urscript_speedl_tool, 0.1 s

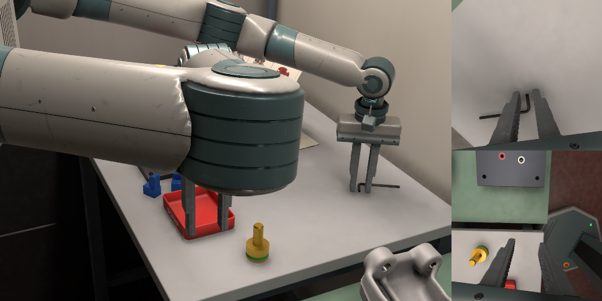R -22 568 799, 0 100 0, -95 0 -30, 42. L 311 719 1164, 0 100 0, -99 0 13, 22. Base. Camera 735, 1 48 88, 100 -1 0

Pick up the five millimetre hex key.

speedl(in_tool([0.000, 0.000, 0.000, 0.00, 0.00, 0.00]), a=5) # right
rq_move(172) # right
speedl(in_tool([0.000, 0.000, 0.000, 0.00, 0.00, 0.00]), a=5) # left
rq_move(212) # left
set_base([0.000, 0.000, 0.00])
